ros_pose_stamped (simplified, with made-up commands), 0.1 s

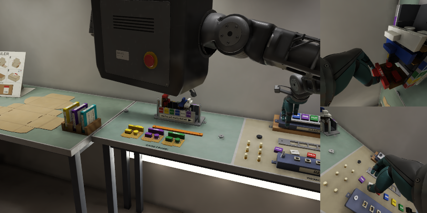R 424 -327 173, 0 0 -100, 94 35 0, 36, tips 15 21 124, 24 72 125, 6 73 125, -10 40 66. L 499 292 148, -23 81 -53, -97 -24 5, 15, tips 16 -25 124, 16 -65 125, 7 -45 63, -10 -43 55. Base. Camera -686 -541 650, 74 55 -38, 60 -80 0
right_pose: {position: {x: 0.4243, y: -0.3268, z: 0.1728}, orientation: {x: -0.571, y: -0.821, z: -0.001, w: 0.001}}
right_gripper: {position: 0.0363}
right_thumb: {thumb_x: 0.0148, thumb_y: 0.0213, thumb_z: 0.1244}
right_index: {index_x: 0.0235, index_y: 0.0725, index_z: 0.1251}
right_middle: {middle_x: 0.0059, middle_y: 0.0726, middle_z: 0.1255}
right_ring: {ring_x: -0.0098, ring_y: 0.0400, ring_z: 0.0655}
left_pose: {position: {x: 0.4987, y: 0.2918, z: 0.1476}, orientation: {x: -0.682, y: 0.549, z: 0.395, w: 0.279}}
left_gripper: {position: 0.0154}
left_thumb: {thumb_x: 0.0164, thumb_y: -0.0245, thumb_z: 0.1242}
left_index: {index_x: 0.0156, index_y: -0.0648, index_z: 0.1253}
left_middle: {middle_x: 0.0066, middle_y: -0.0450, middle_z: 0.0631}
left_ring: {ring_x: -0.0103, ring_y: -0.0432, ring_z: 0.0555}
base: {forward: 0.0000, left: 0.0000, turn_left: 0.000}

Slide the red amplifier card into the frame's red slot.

right_pose: {position: {x: 0.4241, y: -0.3269, z: 0.1728}, orientation: {x: -0.571, y: -0.821, z: -0.001, w: 0.001}}
right_thumb: {thumb_x: 0.0147, thumb_y: 0.0214, thumb_z: 0.1244}
right_index: {index_x: 0.0235, index_y: 0.0730, index_z: 0.1251}
right_middle: {middle_x: 0.0058, middle_y: 0.0729, middle_z: 0.1250}
right_ring: {ring_x: -0.0098, ring_y: 0.0404, ring_z: 0.0655}
left_pose: {position: {x: 0.4987, y: 0.2918, z: 0.1256}, orientation: {x: -0.682, y: 0.549, z: 0.395, w: 0.279}}
left_gripper: {position: 0.0005}
left_thumb: {thumb_x: 0.0183, thumb_y: -0.0564, thumb_z: 0.1123}
left_index: {index_x: 0.0206, index_y: -0.0344, index_z: 0.1122}
left_ring: {ring_x: -0.0103, ring_y: -0.0432, ring_z: 0.0554}
